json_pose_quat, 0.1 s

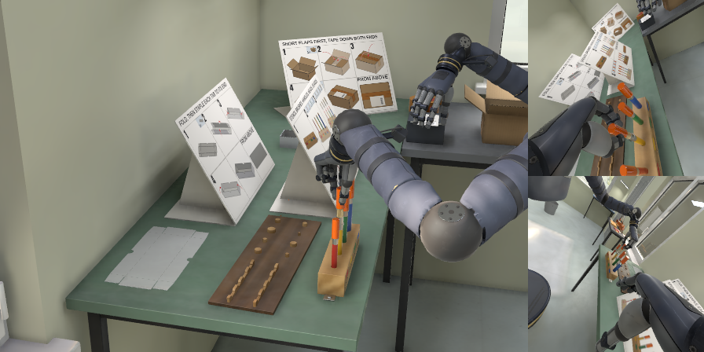R 370 -301 1023, 6 20 -98, 28 94 21, 96, tips 15 -12 123, 21 106 124, 4 106 125, -13 107 122, -28 104 102. L 500 162 988, 1 -5 -100, -50 86 -4, 10, tips 14 -35 123, 23 -60 124, 6 -61 125, -10 -43 56, -22 -42 51. Base. Camera 175 1544 1618, 31 -87 -38, -94 -34 0
{"right": {"position": [0.370, -0.301, 1.023], "rotation": [0.017, 0.142, 0.984, 0.102], "gripper": 0.096, "thumb": [0.015, -0.012, 0.123], "index": [0.021, 0.106, 0.124], "middle": [0.004, 0.106, 0.125], "ring": [-0.013, 0.107, 0.122], "little": [-0.028, 0.104, 0.102]}, "left": {"position": [0.500, 0.162, 0.988], "rotation": [0.002, 0.259, -0.966, 0.023], "gripper": 0.010, "thumb": [0.014, -0.035, 0.123], "index": [0.023, -0.060, 0.124], "middle": [0.006, -0.061, 0.125], "ring": [-0.010, -0.043, 0.056], "little": [-0.022, -0.042, 0.051]}, "base": [0.000, 0.000, 0.000]}

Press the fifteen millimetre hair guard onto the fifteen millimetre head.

{"left": {"position": [0.500, 0.162, 0.975], "gripper": 0.000, "thumb": [0.016, -0.054, 0.116], "index": [0.022, -0.051, 0.121], "middle": [0.006, -0.052, 0.120], "ring": [-0.010, -0.043, 0.055]}}
